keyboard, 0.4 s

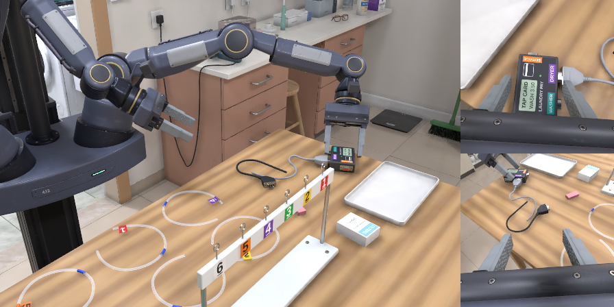R -100 460 963, 85 52 1, 1 1 -100, 70. L 289 570 1053, -13 77 -63, -98 0 21, 71. Camera 605, 0 48 88, 100 0 0

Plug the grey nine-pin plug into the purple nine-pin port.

R> a18 r6 s6
